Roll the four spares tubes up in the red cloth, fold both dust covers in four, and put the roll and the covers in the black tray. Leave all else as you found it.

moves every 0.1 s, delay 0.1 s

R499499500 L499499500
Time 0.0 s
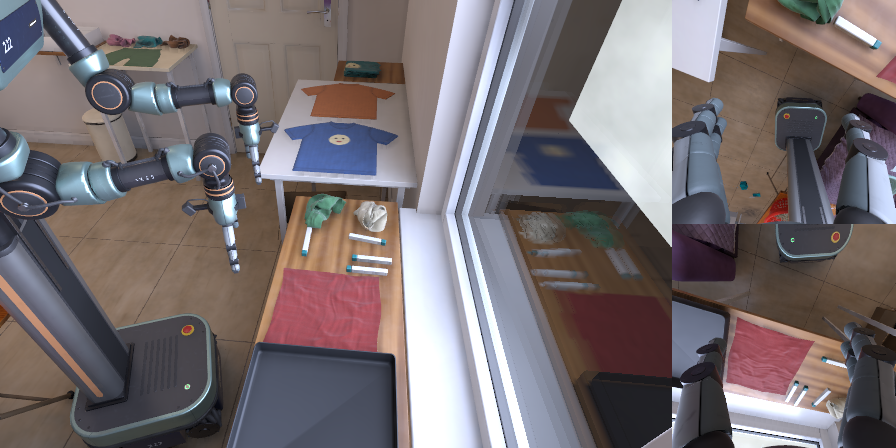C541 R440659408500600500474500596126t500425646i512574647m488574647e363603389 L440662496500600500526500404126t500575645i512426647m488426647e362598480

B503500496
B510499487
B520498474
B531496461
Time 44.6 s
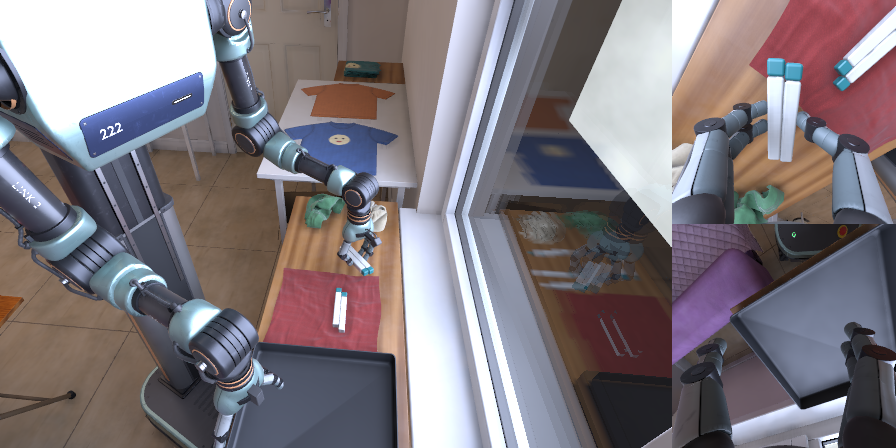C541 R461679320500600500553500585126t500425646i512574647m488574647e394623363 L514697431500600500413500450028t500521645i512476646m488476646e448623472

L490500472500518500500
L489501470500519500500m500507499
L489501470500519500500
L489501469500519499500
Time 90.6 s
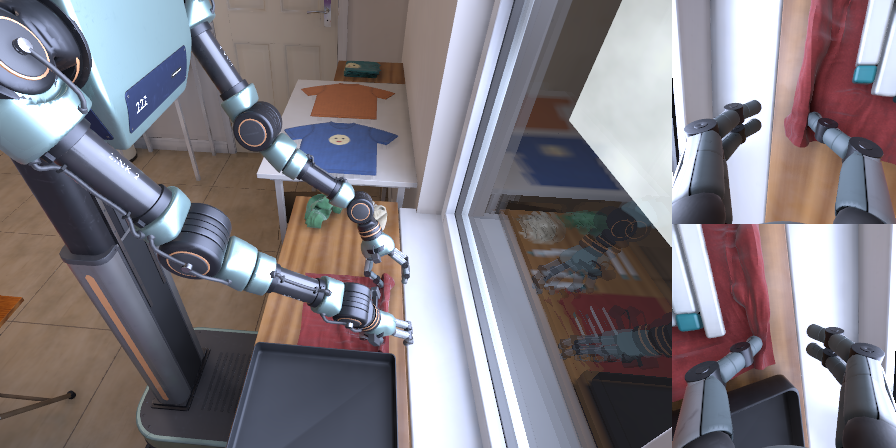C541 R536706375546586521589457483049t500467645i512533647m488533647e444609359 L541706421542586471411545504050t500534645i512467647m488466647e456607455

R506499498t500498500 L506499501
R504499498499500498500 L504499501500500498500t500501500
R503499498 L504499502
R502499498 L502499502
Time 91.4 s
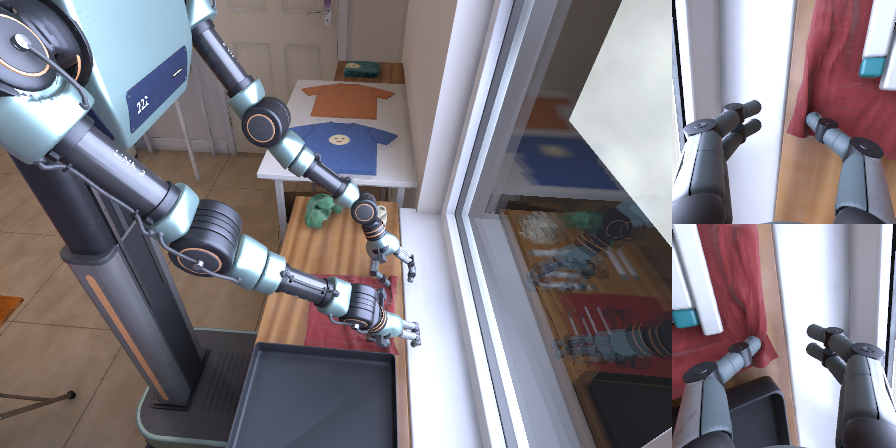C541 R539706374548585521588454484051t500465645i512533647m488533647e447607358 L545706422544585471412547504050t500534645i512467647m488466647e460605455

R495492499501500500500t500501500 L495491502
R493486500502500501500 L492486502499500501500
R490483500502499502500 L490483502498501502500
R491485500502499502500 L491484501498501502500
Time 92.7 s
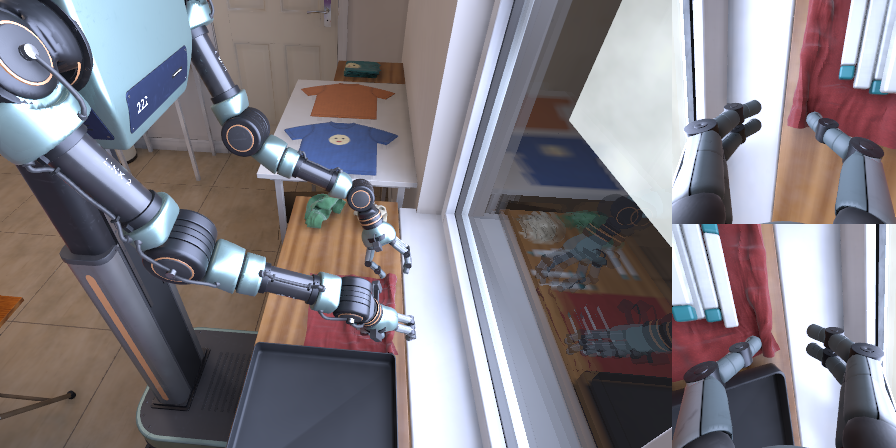C541 R535698374546586524589457483050t500466645i512533647m488533647e436613359 L540698423541586469410544504051t500534645i512467647m488466647e446612456

hold
hold
R495494497500500503500t500508500i500492500m500492500 L494495503500499504500t500495500i500505500m500505500
R490489494500499507500t500512500i500488500m500488500 L489491506500498508500
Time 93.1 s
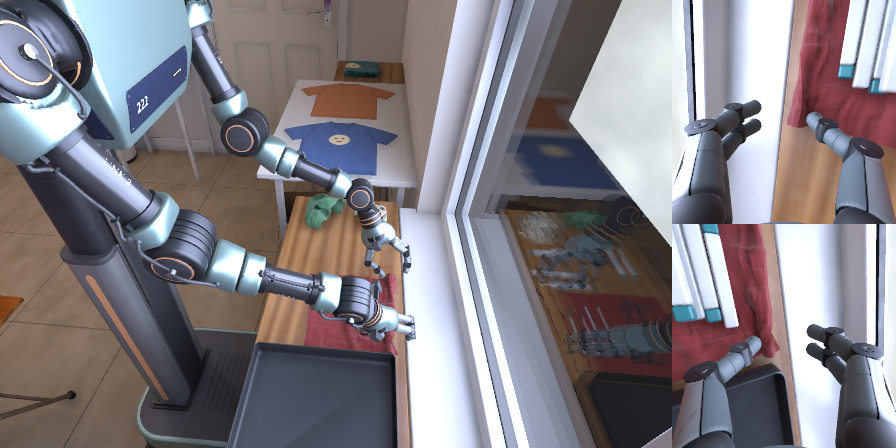C541 R534698373544586524590459483048t500467645i512532647m488532647e436613359 L539697424539587469409542503049t500534645i512468647m488467647e446612456

R483485491499499511500t500505500i500496500m500496500 L483487510501497512500t500495500i500505500m500505500
R479482488497499513500t500506499i500495499m500495499 L478485513502496514500t500495500i500505500m500505500
R476484486496499513500t500503500i500497500m500497500 L476489515503495514500t500497500i500502500m500502500
R474487485496499512500t500506499i500495499m500495499 L475495516504494513500t500490497i500508498m500507498
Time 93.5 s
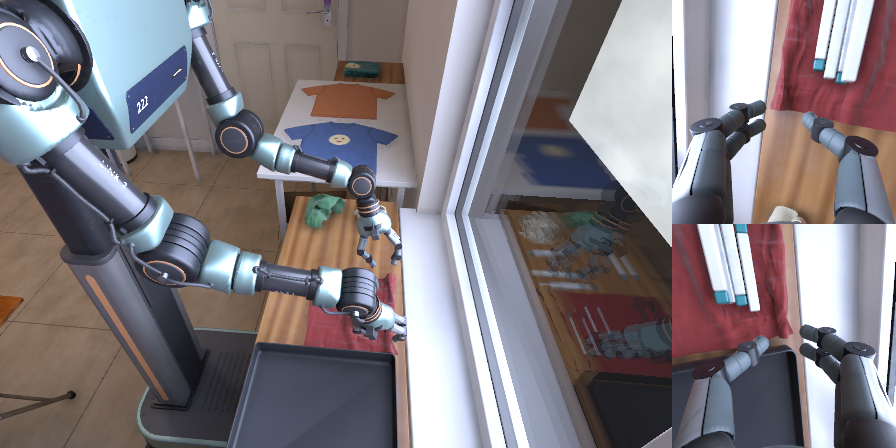C541 R524690368526594521596477486029t500477645i512523646m488523646e432614359 L529692430522594475402522497037t500527645i512474647m488473647e442614457

R472489483495499511500t500513496i500490497m500490497 L476497516505492511500t500497500i500502500m500502500
R470490482495499510500t500502500i500498500m500498500 L476499516505492510500t500492498i500506499m500507499
R469490481494499510500t500506498i500495499m500494499 L476499517506492510500t500504502i500498501m500499501
R467492479493500509500t500494503i500504502m500504502 L475499519508491510500t500504501
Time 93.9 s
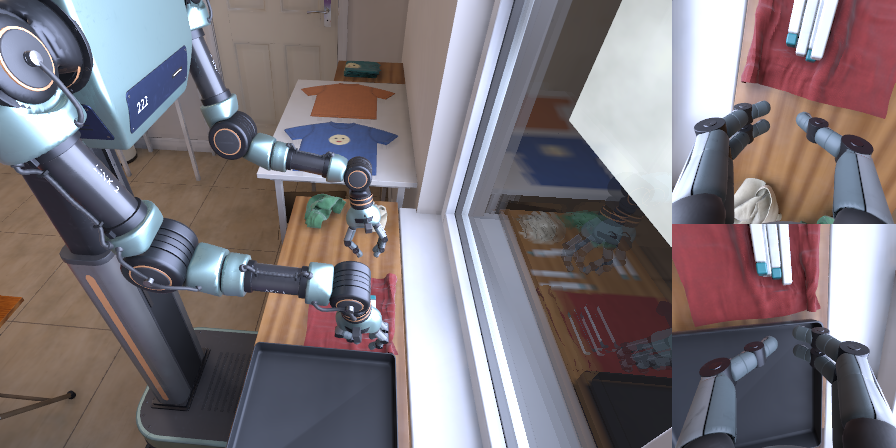C541 R512687361513598515599489488018t500483644i512518645m488518645e426616357 L520692437511598483401509488026t500521644i512478646m488478646e437615458

R465493478491500509500t500495502 L475498519509490509500
R466495478491500508500 L475499518509490507500
R471497481492500506500 L479499515508491505500
R478498485494500504500 L485500511506493504500
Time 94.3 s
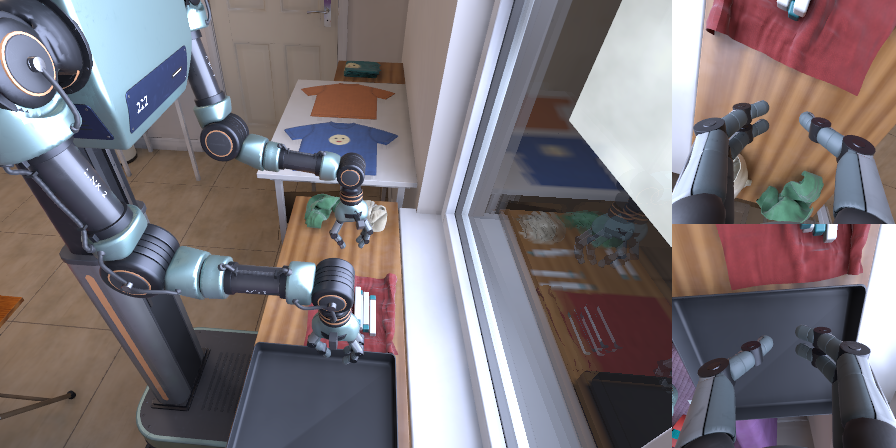C541 R498685352501600503599499489025t500478645i512521647m488521647e418618356 L510692445502600497403501474033t500526645i512476647m488475647e432617457

R489499493 L493499506504497502500
hold
L499500500500500500500
hold
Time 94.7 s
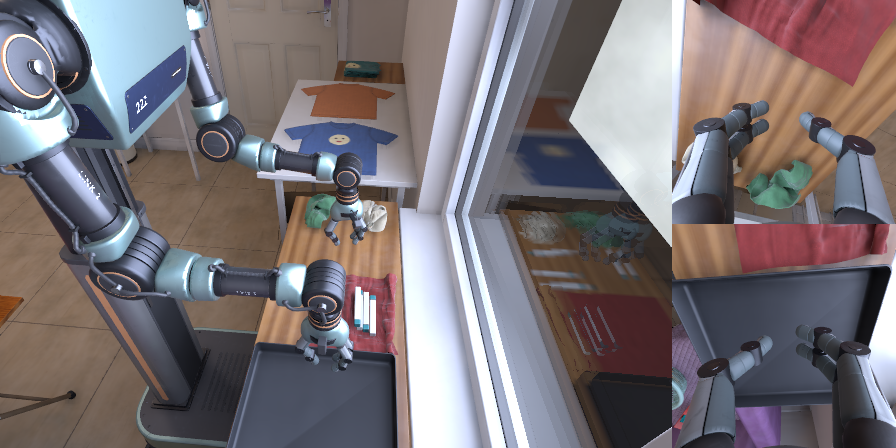C541 R495685350500600500599500489026t500478645i512521647m488521647e416618356 L508692447500600501404500471034t500526645i512476647m488475647e431617457

L499499500
hold
B500500496
R499499500 B500500485
B500500469
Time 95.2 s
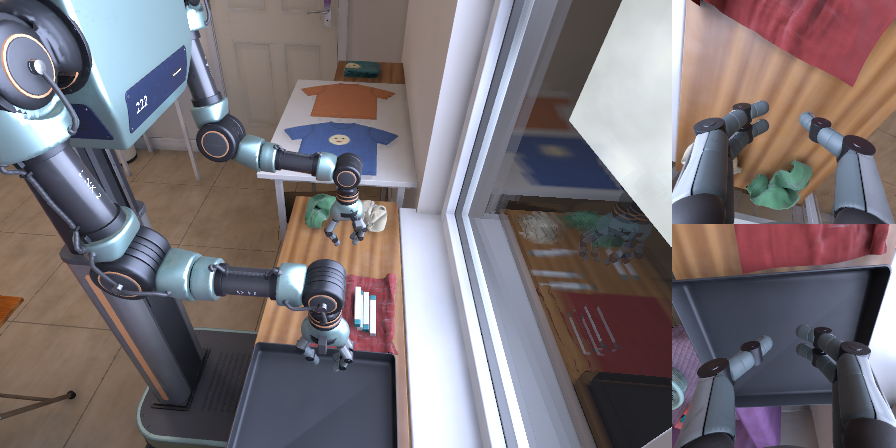C541 R494685348500600500599500487026t500478645i512521647m488521647e415618356 L509692445500600500404500473034t500526645i512476647m488475647e432617456

B500500454
B500500441
L499499500 B500500434
B500500433
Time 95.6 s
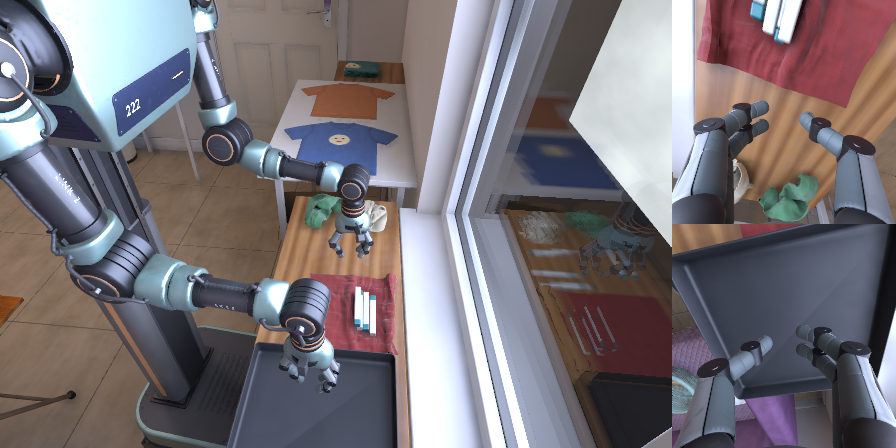C541 R482685332500600500596500471026t500478645i512521647m488521647e405618353 L513692425500600500401500489034t500526645i512476647m488475647e439617450

B500500434
B500500440
B500500450
B500500465
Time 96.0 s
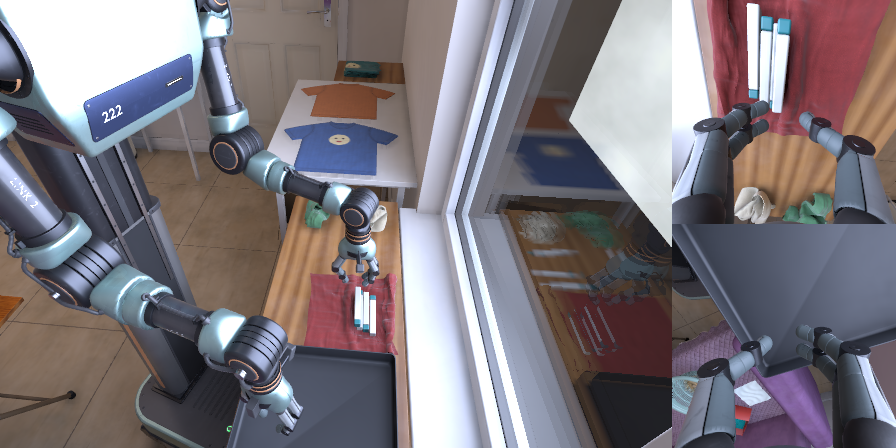C541 R467685319500600501589500455026t500478645i512521647m488521647e394618352 L513692405500600500400500506034t500526645i512476647m488475647e445617441

B500500480
hold
hold
hold
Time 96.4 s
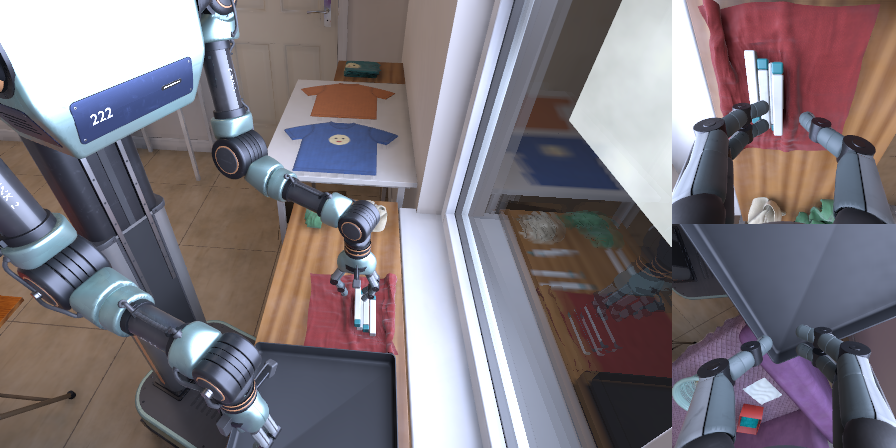C541 R462685315500600500587500451026t500478645i512521647m488521647e392618352 L513692399500600500401500511034t500526645i512476647m488475647e446617439

hold
hold
L501505501500499500500
L502513501500498500500t500496499i500503499m500503499
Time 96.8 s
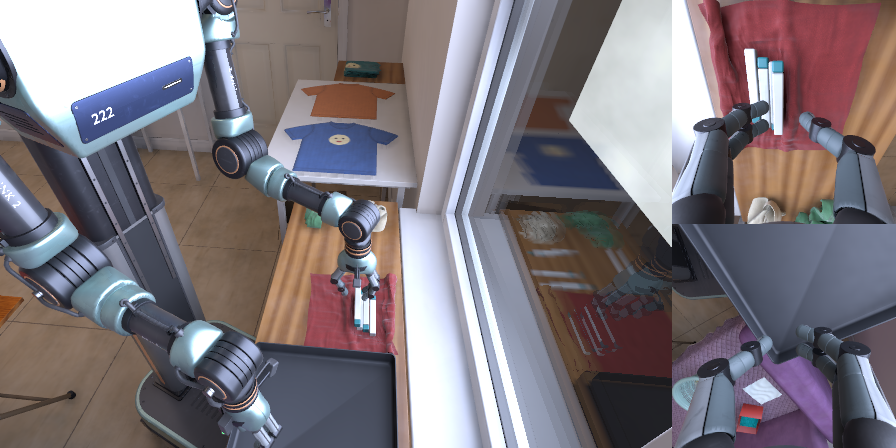C541 R462685315500600500587500451026t500478645i512521647m488521647e392618352 L513692399500600500401500511034t500526645i512476647m488475647e446617439

L504518501500498500500t500498500i500501500m500502500
L505520502500497500500t500496499i500504499m500504499
L503518502t500501500i500499500m500499500
L500513500t500501500i500500501m500499500
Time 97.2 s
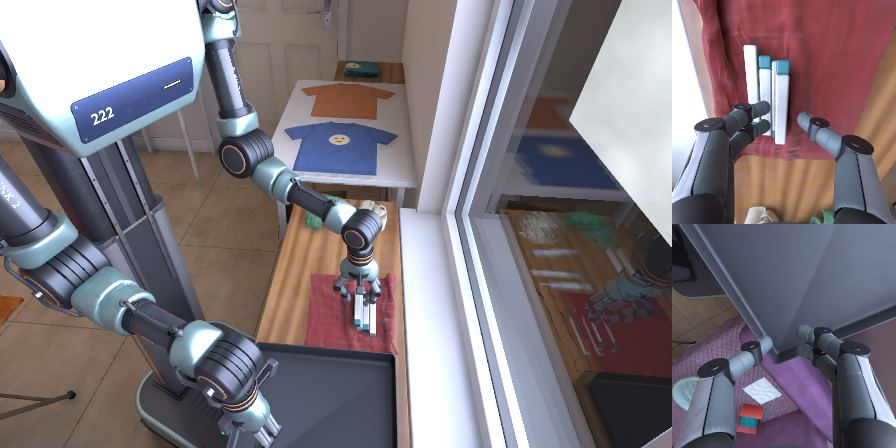C541 R462685315500600500587500451026t500478645i512521647m488521647e392618352 L515701400500600501400500507028t500523645i512478646m488478646e451616439

L499510500t500501501i500499501m500499501
L499507500
L499504500
hold
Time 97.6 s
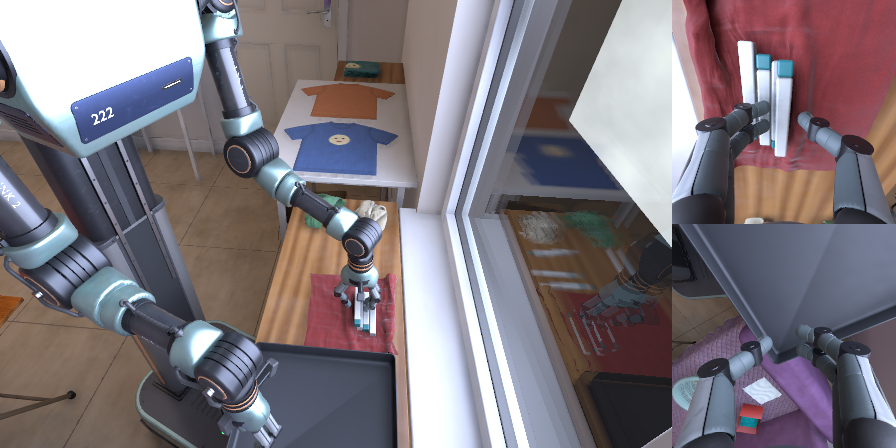C541 R462685315500600500587500451026t500478645i512521647m488521647e392618352 L515705400500600501400500507030t500524646i512477647m488477647e453615439

L500500501
hold
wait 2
L499499500t500495500i500506500m500506500
hold
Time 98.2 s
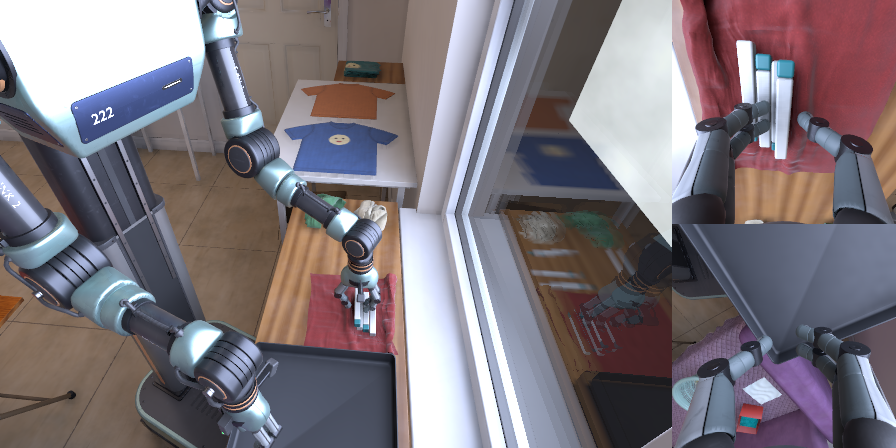C541 R462685315500600500587500451026t500478645i512521647m488521647e392618352 L515706400500600500400500507030t500524646i512477647m488477647e453615439

Lt500495500i500506500m500506500
Lt500495500i500506500m500506500
Lt500495500i500506500m500506500
Lt500495500i500506500m500506500
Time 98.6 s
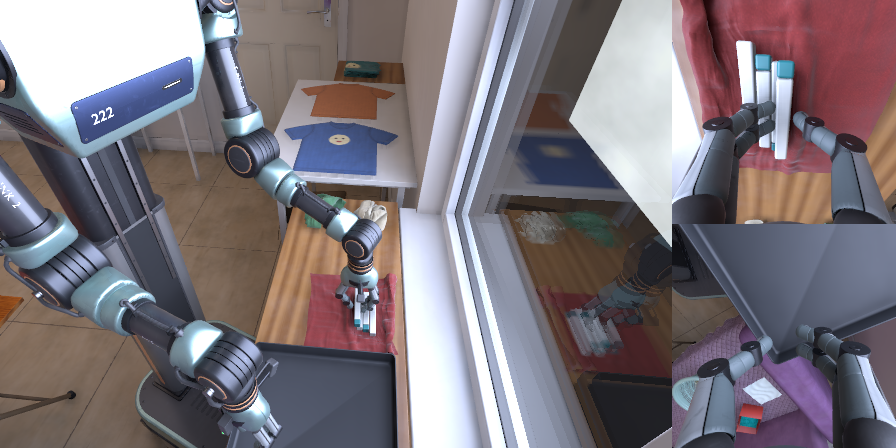C541 R462685315500600500587500451026t500478645i512521647m488521647e392618352 L515706400500600500400500507015t500517646i512485647m488485647e453615439

Lt500499500i500503500m500503500
Lt500496498i500503498m500503498
Lt500493496i500505497m500505497
Lt500490496i500507497m500507497
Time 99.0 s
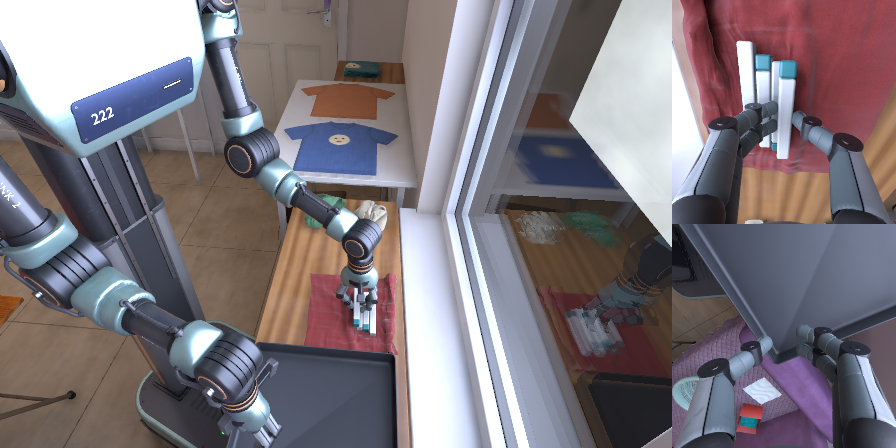C541 R462685315500600500587500451026t500478645i512521647m488521647e392618352 L515706400500600500400500507013t500516645i512487647m488487647e453615439

hold
hold
L500497501
L500495501
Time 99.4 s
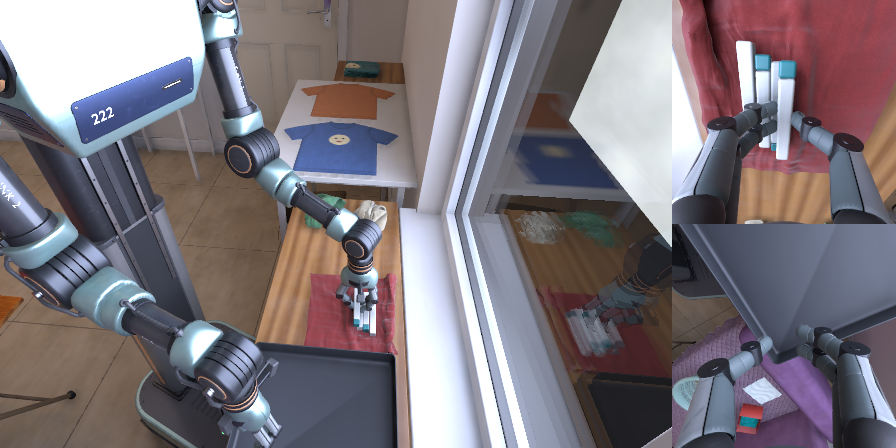C541 R462685315500600500587500451026t500478645i512521647m488521647e392618352 L515705400500600500400500507012t500515645i512487647m488487647e453615439

L501495500
L503496500
L506497499
L508498499
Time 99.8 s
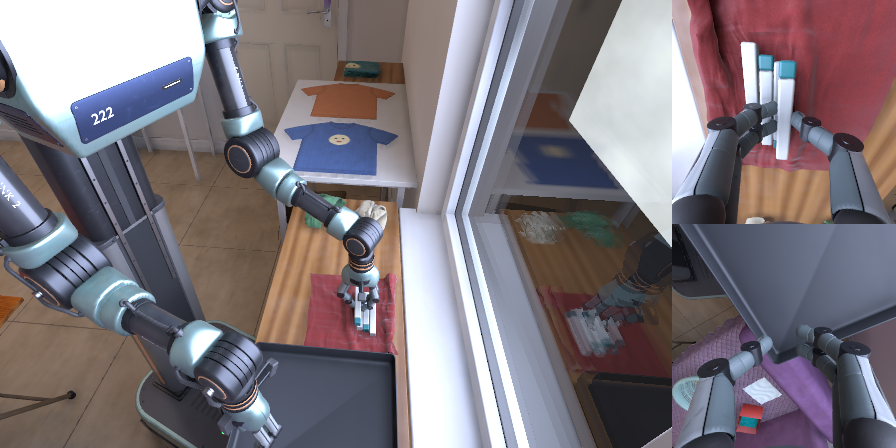C541 R462685315500600500587500451026t500478645i512521647m488521647e392618352 L516704400500600500400500507012t500515645i512487647m488487647e454615438

L508499499
L508499499
L505501500
L502502500
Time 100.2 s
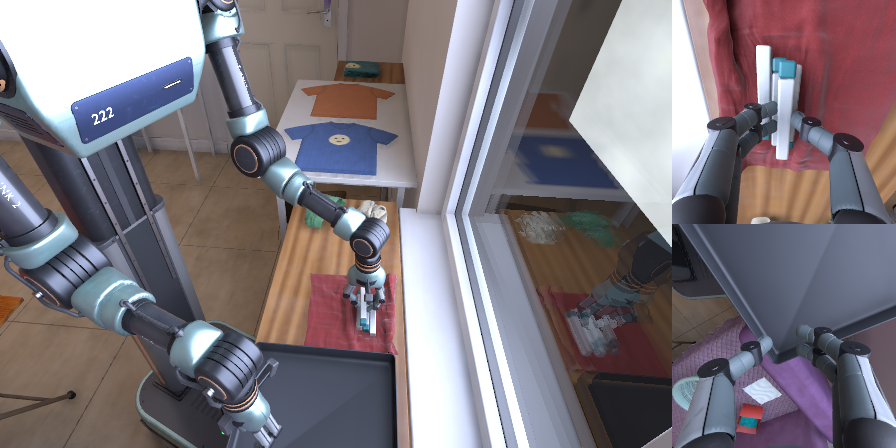C541 R462685315500600500587500451026t500478645i512521647m488521647e392618352 L520704399500600501400500507012t500515645i512487647m488487647e458614437

L501502500
L500502500
hold
hold
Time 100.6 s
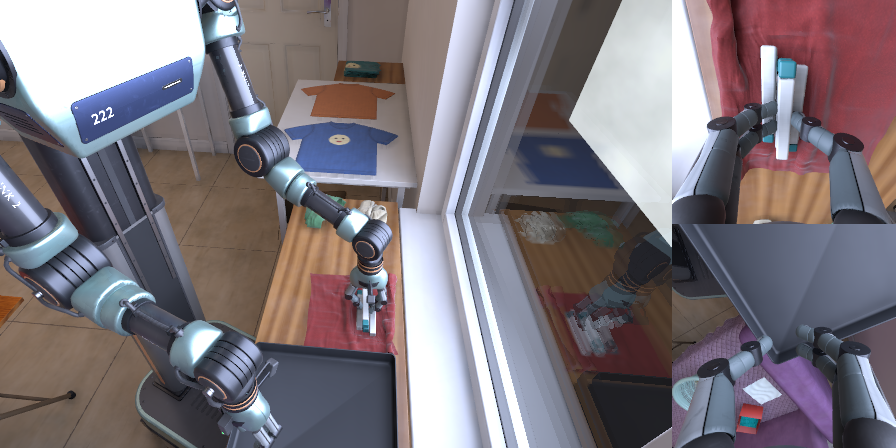C541 R462685315500600500587500451026t500478645i512521647m488521647e392618352 L520705399500600500400500507012t500515645i512487647m488487647e459614437

hold
Lt500496499i500504499m500504499
Lt500501500i500501500m500501500
L499498501t500501500i500498500m500498500
Lt500502500i500497500m500497500
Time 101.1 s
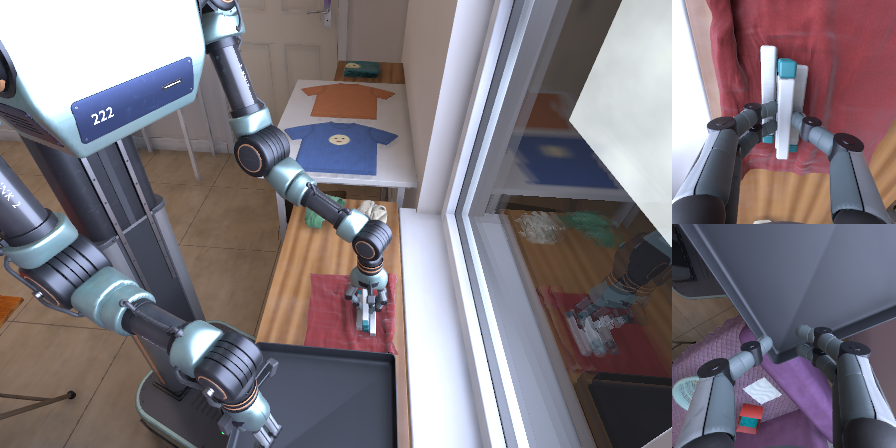C541 R462685315500600500587500451026t500478645i512521647m488521647e392618352 L520705399500600500400500507015t500517646i512485647m488485647e459614437

Lt500503500i500496500m500496500
Lt500508500i500492500m500492500
Lt500516500i500484500m500484500
Lt500519500i500480500m500480500
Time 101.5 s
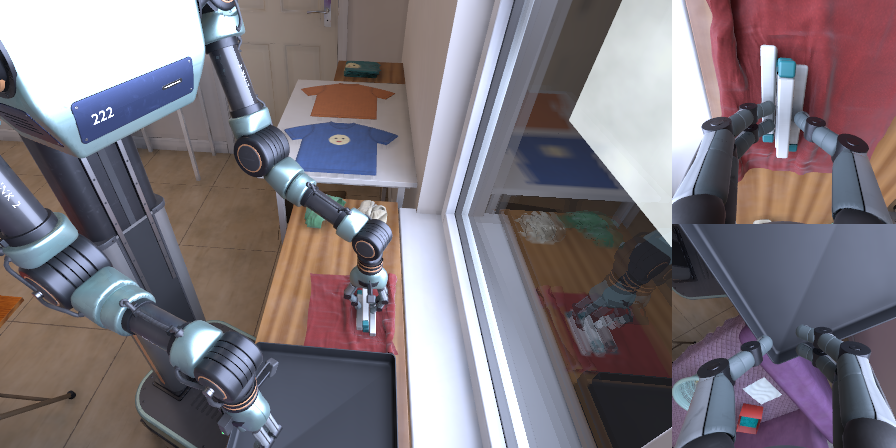C541 R462685315500600500587500451026t500478645i512521647m488521647e392618352 L520705399500600500400500507030t500525646i512478647m488478647e458614437

L499500500
L499501500
L500502500
L500504500
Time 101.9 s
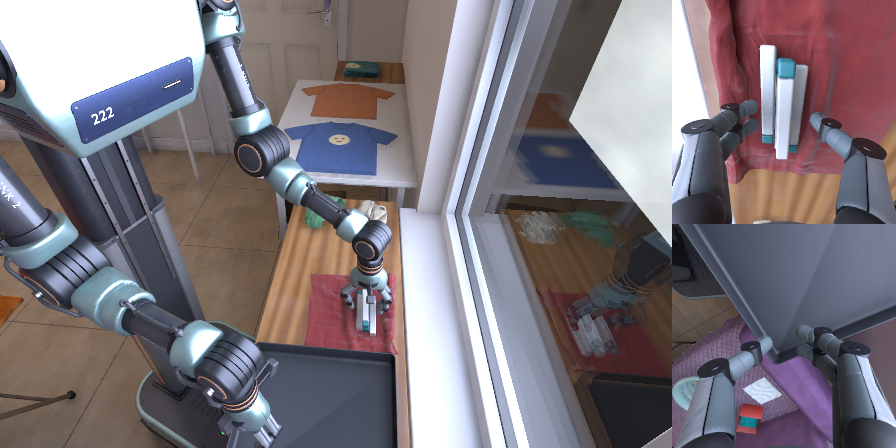C541 R462685315500600500587500451026t500478645i512521647m488521647e392618352 L520706399500600500400500507059t500539646i512463647m488463647e459613437

L500505500
L500504500
L500503500
L499503500
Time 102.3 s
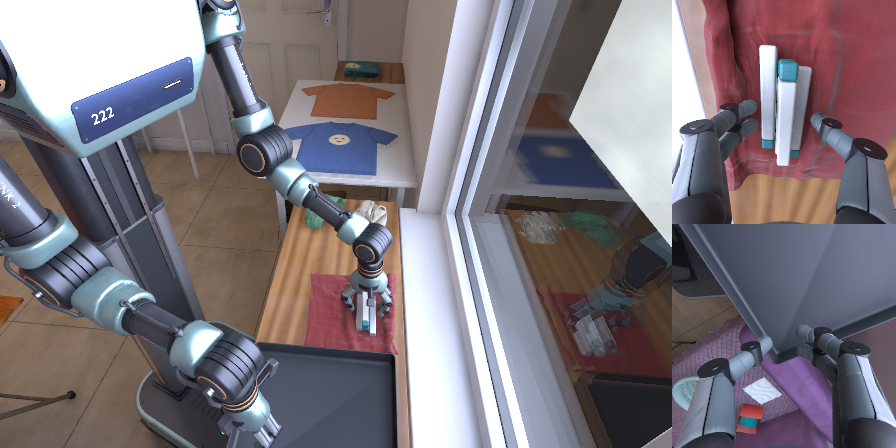C541 R462685315500600500587500451026t500478645i512521647m488521647e392618352 L521708399500600500400500507060t500539646i512462647m488462647e461613436

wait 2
Lt500499500i500501500m500501500
Lt500495500i500505500m500505500
hold
Lt500495500i500505500m500505500
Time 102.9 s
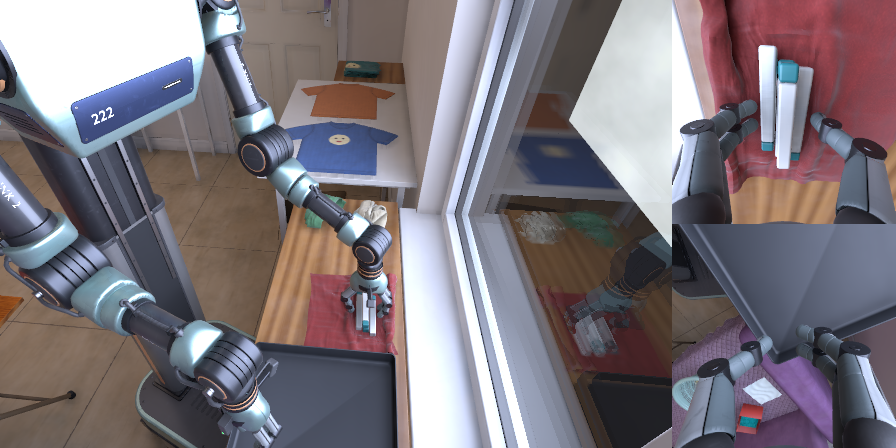C541 R462685315500600500587500451026t500478645i512521647m488521647e392618352 L521709399500600500400500507055t500537646i512464647m488464647e461613436

Lt500495500i500506500m500506500
Lt500495500i500506500m500506500
Lt500495500i500506500m500506500
Lt500498499i500502499m500502499
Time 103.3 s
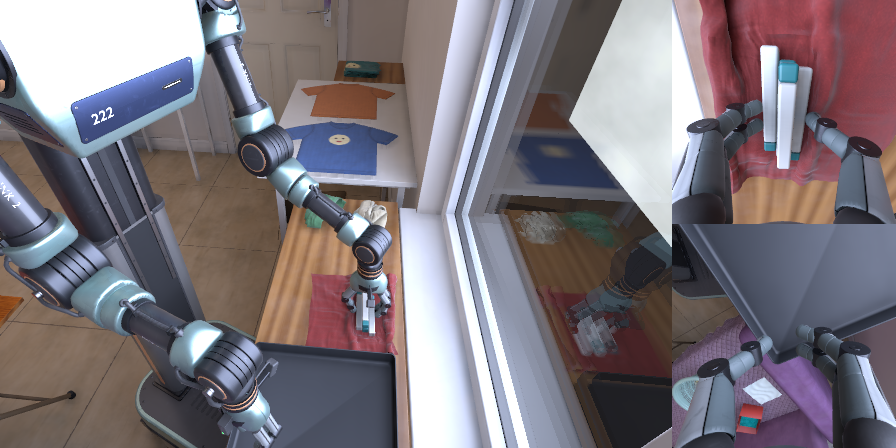C541 R462685315500600500587500451026t500478645i512521647m488521647e392618352 L520709399500600500400500507045t500533646i512470647m488470647e461613436

Lt500494499i500504499m500504499
Lt500490498i500507498m500507498
Lt500489497i500508498m500508498
hold
hold
